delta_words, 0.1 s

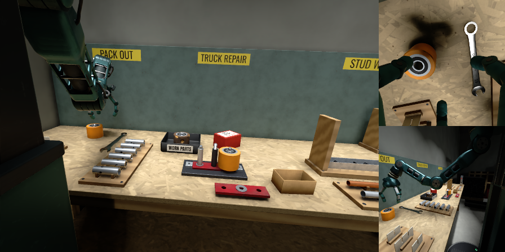R -418 212 877, 1 100 0, 66 -1 -75, 95, tips 0 -56 152, 48 28 152, -48 28 152. Base. Camera 335, 1 28 96, 100 -4 0

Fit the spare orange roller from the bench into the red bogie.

R left 40 down 9 away 9 tipaway 0 open 1t500500500i501500500m500500500 B500500500
